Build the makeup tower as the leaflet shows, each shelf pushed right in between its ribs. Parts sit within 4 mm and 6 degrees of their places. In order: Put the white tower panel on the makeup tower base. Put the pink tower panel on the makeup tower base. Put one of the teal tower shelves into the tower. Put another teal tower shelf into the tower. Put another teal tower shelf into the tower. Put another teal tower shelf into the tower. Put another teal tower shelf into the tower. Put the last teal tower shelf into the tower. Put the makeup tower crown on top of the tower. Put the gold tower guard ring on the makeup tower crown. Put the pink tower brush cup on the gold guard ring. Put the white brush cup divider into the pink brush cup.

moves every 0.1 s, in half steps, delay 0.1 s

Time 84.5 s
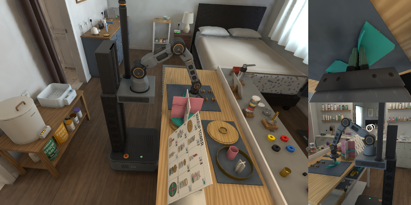C540 R590723518500600501439500421004e544602517

R499454494498502499500
R499438483
R500430464500506500500
R499428444502510501500
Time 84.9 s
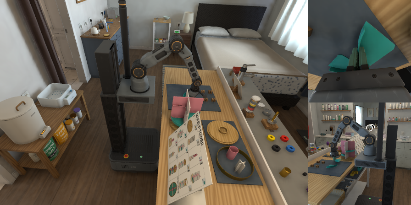C540 R590713516500600500438500422004e538594516

R499428430500512500500
R499430422500512500500
R500432421499510502500
R501434419499512502500
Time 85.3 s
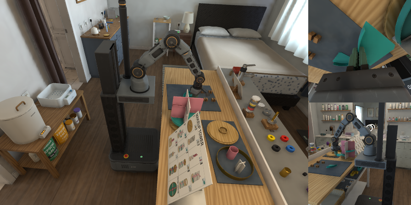C540 R589698501500600501431501427004e530587509

R496436423500512500500
R488438427500512500500
R485448440500510500500
R487462458497508501500
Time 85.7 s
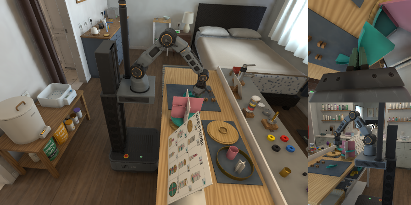C540 R588685485500600501426501433004e523583504

R492478476497506501500
R498490489
R501496496
R501498498
